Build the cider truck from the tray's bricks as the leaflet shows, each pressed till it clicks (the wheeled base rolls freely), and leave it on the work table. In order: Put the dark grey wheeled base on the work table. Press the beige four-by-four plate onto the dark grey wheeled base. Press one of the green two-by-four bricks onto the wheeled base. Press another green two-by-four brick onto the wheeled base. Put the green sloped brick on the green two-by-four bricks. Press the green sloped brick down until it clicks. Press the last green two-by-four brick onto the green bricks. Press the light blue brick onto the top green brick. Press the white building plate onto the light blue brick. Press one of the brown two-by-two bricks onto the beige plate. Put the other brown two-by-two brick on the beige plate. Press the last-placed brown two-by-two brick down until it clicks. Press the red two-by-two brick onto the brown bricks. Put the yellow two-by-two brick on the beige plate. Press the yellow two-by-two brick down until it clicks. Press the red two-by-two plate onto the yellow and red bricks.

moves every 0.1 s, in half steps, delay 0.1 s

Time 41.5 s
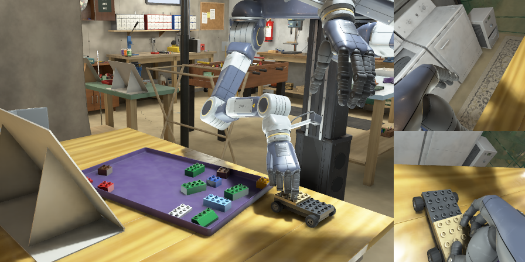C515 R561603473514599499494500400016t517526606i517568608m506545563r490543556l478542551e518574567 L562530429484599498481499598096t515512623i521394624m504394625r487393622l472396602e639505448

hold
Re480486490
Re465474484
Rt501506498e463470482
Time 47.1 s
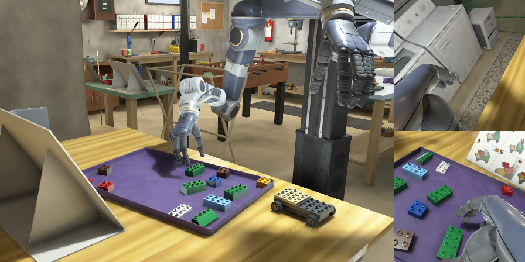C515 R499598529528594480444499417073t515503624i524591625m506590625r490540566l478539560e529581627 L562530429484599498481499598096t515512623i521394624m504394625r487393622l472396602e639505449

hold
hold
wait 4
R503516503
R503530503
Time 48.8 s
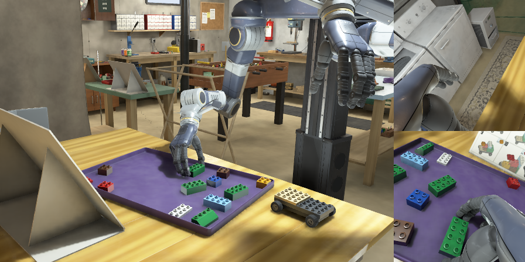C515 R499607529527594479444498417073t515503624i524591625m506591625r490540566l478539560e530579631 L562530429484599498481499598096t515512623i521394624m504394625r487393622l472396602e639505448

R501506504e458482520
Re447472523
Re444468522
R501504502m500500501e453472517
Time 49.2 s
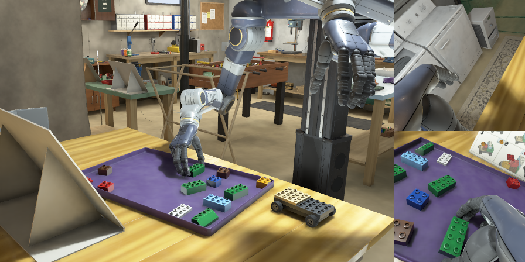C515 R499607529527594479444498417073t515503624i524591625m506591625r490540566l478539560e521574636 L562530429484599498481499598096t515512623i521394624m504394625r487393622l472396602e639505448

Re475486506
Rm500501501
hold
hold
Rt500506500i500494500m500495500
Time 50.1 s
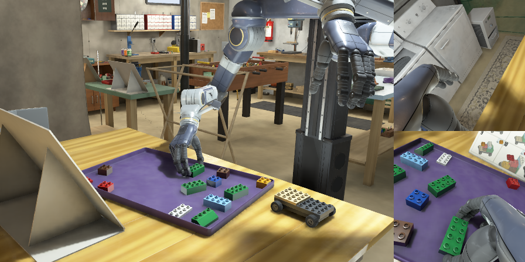C515 R499607529527594479444498417063t515508624i524585625m507587625r490540566l478539560e518572637 L562530429484599498481499598096t515512623i521394624m504394625r487393622l472396602e639505448

Rt499500500i500499500
Rm500495500
Rm500495500
Rt500502500i500499500m500499500
Rt501512500i500495500m499496499r500500499l501500499
Rt501520499i499491500m499493499r500500497l501500497
Rt501524497i499489499m499490498
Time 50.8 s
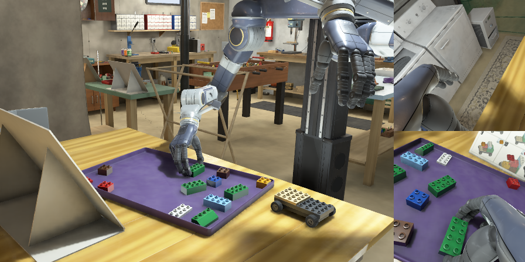C515 R499607529527594479444498417060t515509624i524584625m507584625r490540565l479539559e518572637 L562530429484599498481499598096t515512623i521394624m504394625r487393622l472396602e639505449

R501500504t501522497i499488499m500489498r500500497l501500497
R501488504t501522497i499487499m500488498r500500497l501501497
R501472502
R503458501r500500497l500500498
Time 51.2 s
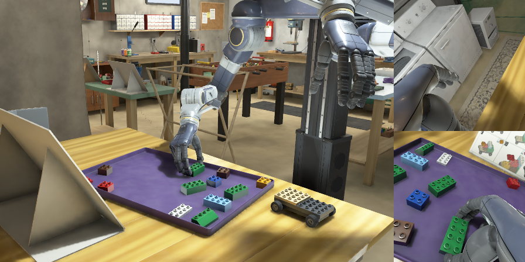C515 R499605529527594480444498417058t515510624i524583625m507584625r490540561l479540555e517572637 L562530429484599498481499598096t515512623i521394624m504394625r487393622l472396602e639505449

R508456498r500501497l500500498
R517468488500502500500
R533482473500504500500
R552492454500504500500r500501498l500501498
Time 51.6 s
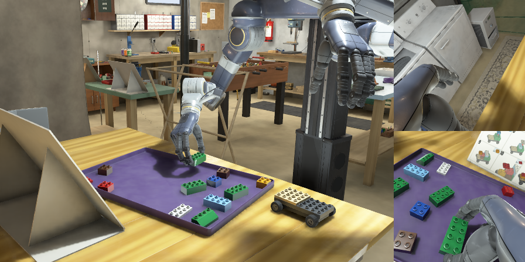C515 R501596527527594480443499418058t515510624i524583625m507584625r490541558l479540553e515574632 L562530429484599498481499598096t515512623i521394624m504394625r487393622l472396602e639505449

R565496441500506500500
R572498437498506501500
R574498436498506501500r499501499l500501499
R570498442500506500500
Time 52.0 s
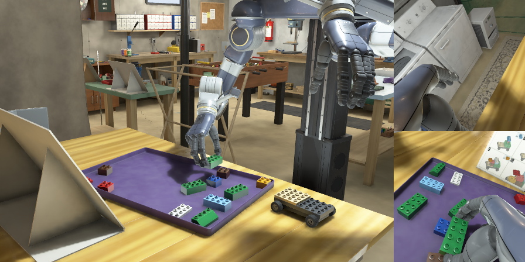C515 R515595513527594478440498420058t515510624i524583625m507584625r490542557l478541551e521582616 L562530429484599498481499598096t515512623i521394624m504394625r487393622l472396602e639505449

R565500448500506500500e501510430
R561502449498506501500e468496433
R561498447498506501500e455488426
R567496445498506501500e458482413
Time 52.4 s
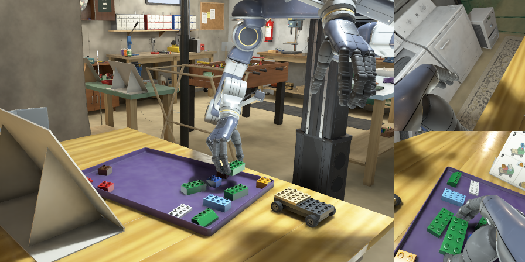C515 R529594501525594477436499423058t515510624i524583625m507584625r490542556l478542551e518583600 L562530429484599498481499598096t515512623i521394624m504394625r487393622l472396602e639505448

R573496439498506501500e464474400
R578496435498506501500e476468390
R579496433498506501500e491464387
R579496433498506501500e507464391
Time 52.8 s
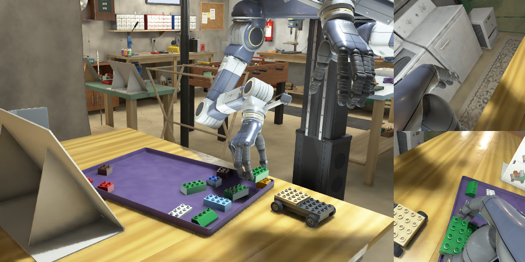C515 R545593486524594476432498427058t515510624i524583625m507584625r490542556l478542551e513576578 L562530429484599498481499598096t515512623i521394624m504394625r487393622l472396602e639505449

R580496435498504501500e522460397
R577496438497504499500e532458404
R574496441497506499500
R565498446498506501500
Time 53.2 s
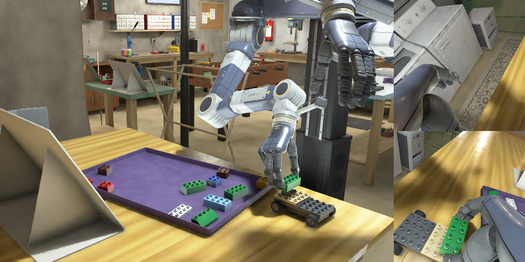C515 R561592471523594474428498430058t515510624i524583625m507584625r490542556l478542551e520568557 L562530429484599498481499598096t515512623i521394624m504394625r487393622l472396602e639505448

R553502456498504501500
R538510469
R522518484500502500500
R509518495
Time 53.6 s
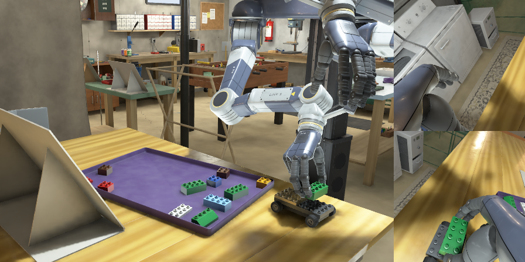C515 R572593461521594473426498432058t515510624i524583625m507584625r490542556l478542551e527564549 L562530429484599498481499598096t515512623i521394624m504394625r487393622l472396602e639505448

R503512501
hold
hold
hold
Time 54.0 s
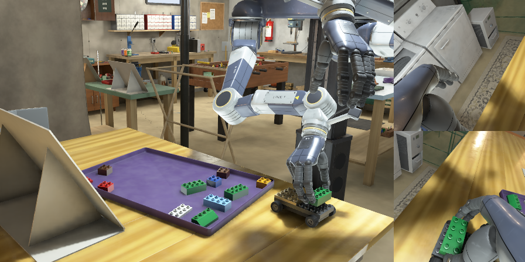C515 R572595461521594473426498433058t515510624i524583625m507584625r490542556l478542551e528564549 L562530429484599498481499598096t515512623i521394624m504394625r487393622l472396602e639505448

R506506498499500498500
R509510495499500496500
R509508495499500496500
R506508498
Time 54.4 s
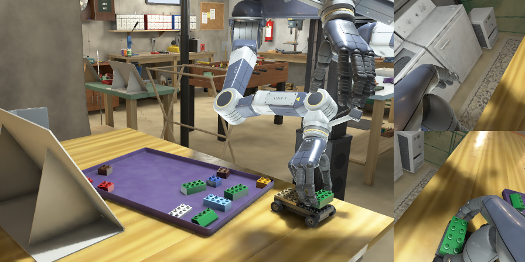C515 R574597459523593473426499433058t515510624i524583625m507584625r490542556l478542551e529564549 L562530429484599498481499598096t515512623i521394624m504394625r487393622l472396602e639505448

R502506499499500498500
R501506502
R501506504
R501506504
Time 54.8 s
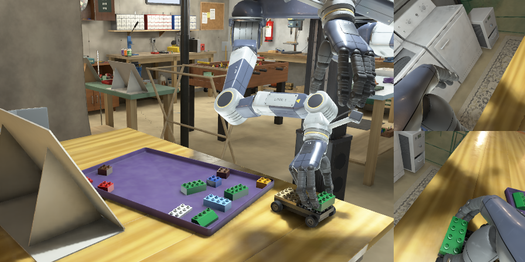C515 R574598459524593473426500433058t515510624i524583625m507584625r490542556l478542551e529564549 L562530429484599498481499598096t515512623i521394624m504394625r487393622l472396602e639505448

R501508502
R501510502
hold
hold
